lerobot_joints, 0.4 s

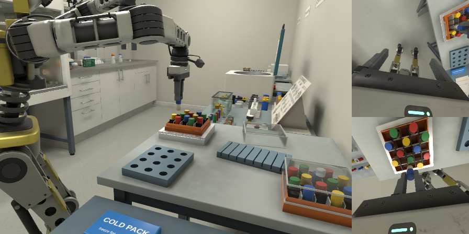R joints 102 36 -105 82 -79 84 -84, 517 -194 146, -1 0 -100, -78 -62 1, 20. L joints 119 17 -89 88 117 -100 73, 402 27 326, 0 0 -100, 0 -100 0, 110. Torso joints 434. Base. Camera 25 -983 337, 50 82 -28, 86 -51 3
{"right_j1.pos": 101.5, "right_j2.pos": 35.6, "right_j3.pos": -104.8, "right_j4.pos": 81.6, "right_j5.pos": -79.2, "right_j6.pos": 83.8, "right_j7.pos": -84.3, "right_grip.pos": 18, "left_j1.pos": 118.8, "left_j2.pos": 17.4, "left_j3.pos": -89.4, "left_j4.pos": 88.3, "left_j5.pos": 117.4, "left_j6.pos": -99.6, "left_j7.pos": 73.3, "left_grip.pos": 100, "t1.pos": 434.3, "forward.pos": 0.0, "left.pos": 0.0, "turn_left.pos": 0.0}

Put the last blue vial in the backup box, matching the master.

{"right_j1.pos": 100.5, "right_j2.pos": 31.8, "right_j3.pos": -104.3, "right_j4.pos": 77.4, "right_j5.pos": -79.2, "right_j6.pos": 83.6, "right_j7.pos": -84.7, "right_grip.pos": 12, "left_j1.pos": 118.7, "left_j2.pos": 17.4, "left_j3.pos": -89.4, "left_j4.pos": 88.3, "left_j5.pos": 117.4, "left_j6.pos": -99.6, "left_j7.pos": 73.3, "left_grip.pos": 100, "t1.pos": 434.3, "forward.pos": 0.2, "left.pos": 0.0, "turn_left.pos": 0.0}
